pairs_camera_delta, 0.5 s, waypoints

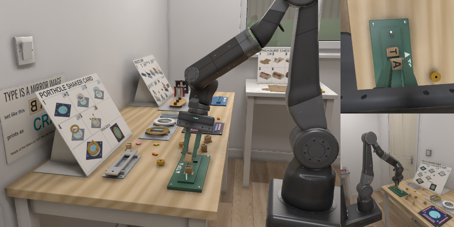R 61 121 1002, -20 98 -7, -96 -19 19, 19. Base. Camera 452, -1 -97 -26

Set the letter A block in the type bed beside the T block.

position x=+6 y=+15 z=+6 rotation rx=+0.2 ry=-0.9 rz=-0.2 grip=-8 | base forward=+0 left=+0 turn_left=+0.0
